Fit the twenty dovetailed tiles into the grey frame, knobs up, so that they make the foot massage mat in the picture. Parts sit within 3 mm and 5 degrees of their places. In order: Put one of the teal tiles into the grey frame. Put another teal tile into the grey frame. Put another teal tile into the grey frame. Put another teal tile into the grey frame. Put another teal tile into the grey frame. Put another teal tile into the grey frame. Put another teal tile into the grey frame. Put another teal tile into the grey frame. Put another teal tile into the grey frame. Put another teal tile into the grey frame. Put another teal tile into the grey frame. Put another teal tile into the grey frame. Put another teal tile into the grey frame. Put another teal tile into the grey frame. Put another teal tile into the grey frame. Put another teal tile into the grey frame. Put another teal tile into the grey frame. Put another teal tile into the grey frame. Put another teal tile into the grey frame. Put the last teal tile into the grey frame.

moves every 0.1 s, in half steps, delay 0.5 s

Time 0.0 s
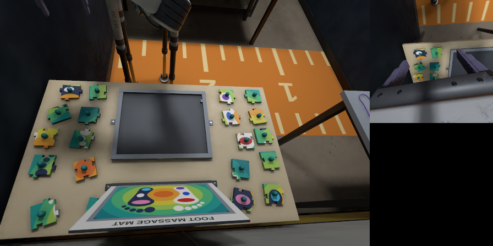C563 R415608395500600499598500522110e498579371

hold
B505501497
B516502490
B532504480
B547505471
B557507465
B560507463
B557507464
B548505469
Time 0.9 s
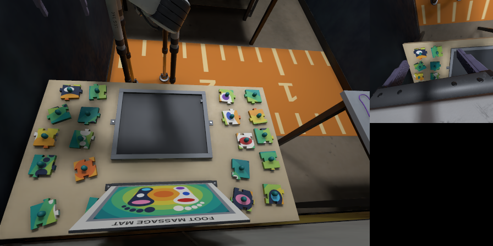C563 R413608389500600499598500518110e496579365

B535504478
B519502488
hold
hold
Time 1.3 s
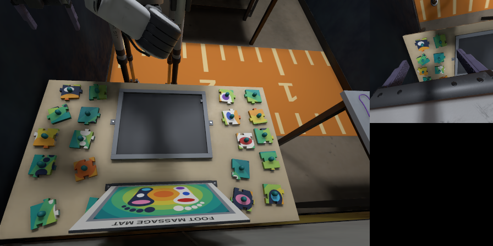C563 R409608371500600499600500508110e489579340

hold
hold
hold
hold
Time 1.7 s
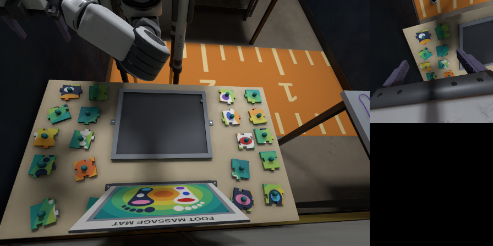C563 R407608366500600500600500505110e485579329

R500504500500500500460
R504526494500498500460
R508552485500496500460
R512586471500492500500
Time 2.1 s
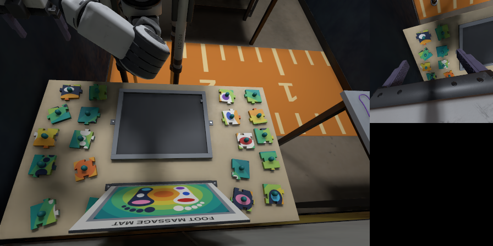C563 R407608366500600499600500505110e485579330

R517612462500490500460
R522626455500488500460
R525628452500486500464
R528626444500484500500
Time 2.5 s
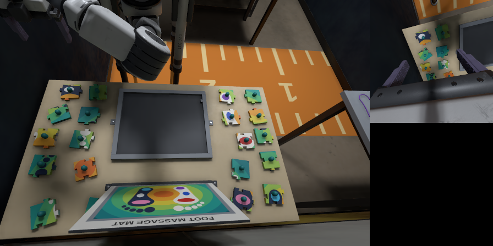C563 R408613365500600499600500506100e487582328

R532618435501482502500
R535600431501482502500
R534578434500482500500
R525552447497486499500
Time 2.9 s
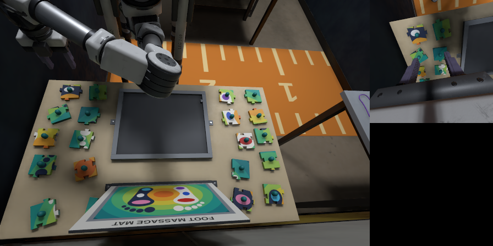C563 R412637356500600499599500514043e496595325

R517534462498490501500
R509516482
R504506494500498500500
hold
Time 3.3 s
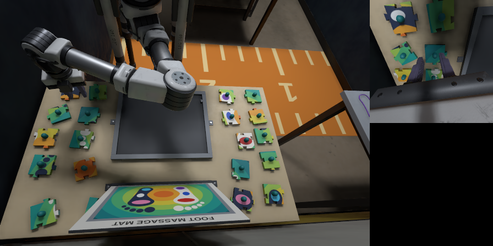C563 R419658343500600501596500527036e508608327

hold
hold
hold
hold
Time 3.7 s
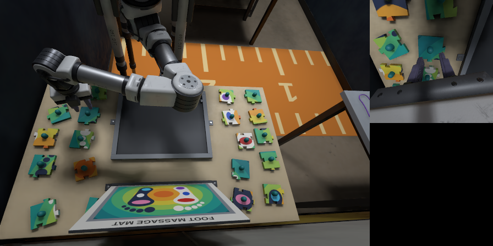C563 R421663338500600500595500531036e512611328

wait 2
R497516504
R496534504
R495550503
R497550499500500500491
R500540500
R500526500
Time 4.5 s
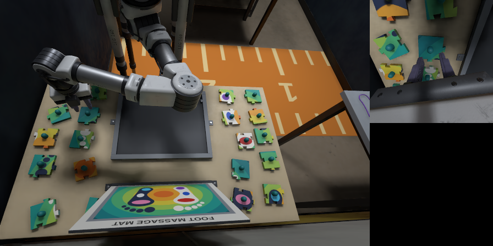C563 R421664338500600500595500531036e511611328

R500512500
R500504500
hold
R500500500500500500474
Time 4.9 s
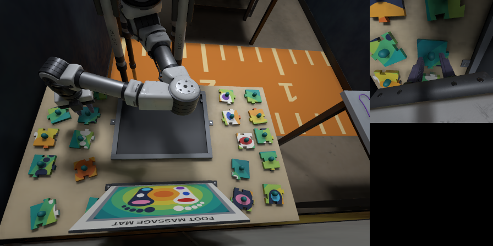C563 R420673339500600500595500531036e510615327

hold
hold
hold
hold
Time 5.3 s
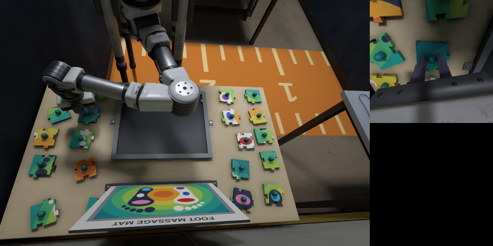C563 R420675339500600500595500531027e511616327

hold
R502476499500498500500
R506450495500492500500
R524434481500472500500
R545438466500450500500
R570456449500426500500
R586476439500410500500
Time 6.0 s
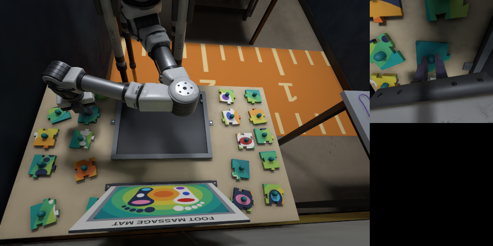C563 R420674339500600500595500531017e511615327

R593490431500400500500
R595498430502398499500
R596502429502398499500
R593506431499400498500
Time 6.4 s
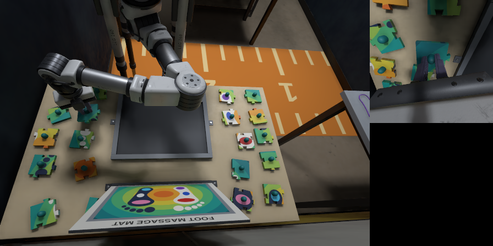C563 R427662334500600500585500553017e520609332

R581518439499412498500e541504542
R565532451499428498500
R542538468500454500500
R522534482500476500500
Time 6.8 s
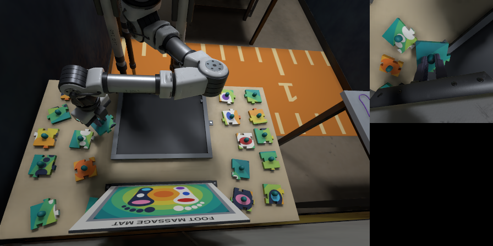C563 R445660320500600501531500595017e535606345

R508522494
hold
hold
hold
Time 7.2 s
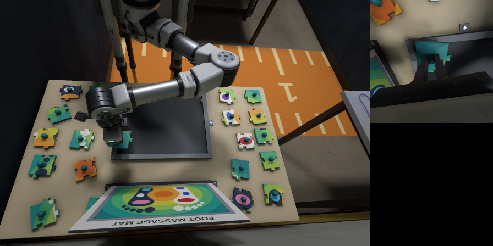C563 R461665308500600500473500596017e541608351

R501504502500498500500
R502510504
R502516504
R501516502
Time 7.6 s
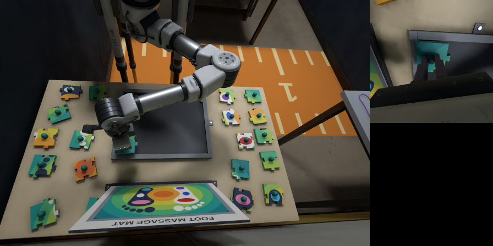C563 R462669307500600500468500595017e542609351

R500512500
hold
hold
hold
